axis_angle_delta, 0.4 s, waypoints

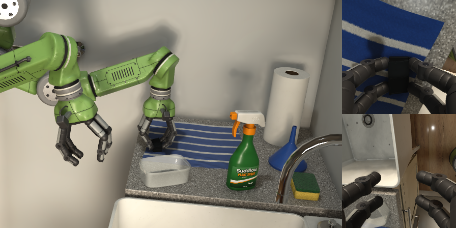R 471 194 155, 22 22 -95, -73 -60 -31, 45, tips 18 -31 147, 18 30 147, -18 30 147, -18 -31 147. L 317 547 23, 0 0 -100, -48 -88 0, 21, tips 18 18 147, 18 -19 146, -18 -19 146, -18 19 146. Camera 1411 -478 772, -65 64 -40, 67 74 9

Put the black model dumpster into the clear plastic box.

right position: 0.0 0.0 0.0; gripper: 4.6; thumb: 0.0 0.0 0.0; index: 0.0 0.0 0.0; middle: 0.0 0.0 0.0; ring: 0.0 0.0 0.0
left position: 0.4 -0.2 3.5; rotation: -0.06 0.04 1.00 0.9; gripper: 0.6; thumb: 0.0 -1.3 -0.5; index: 0.0 1.6 -0.7; middle: 0.0 1.6 -0.6; ring: 0.0 -1.7 -0.7
